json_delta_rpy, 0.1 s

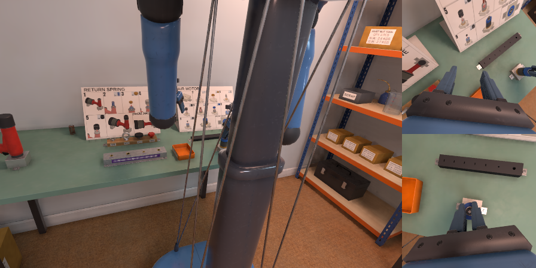R 412 -195 94, 42 16 -89, 36 -93 0, 16. L 565 42 201, 35 -36 -87, -71 -71 0, 56. Base. Camera -538 319 603, 84 -33 -43, -33 -94 8

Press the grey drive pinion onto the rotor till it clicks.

{"right": {"position": {"x": 0.0, "y": -0.5, "z": -0.8}, "grip": 0.00}}
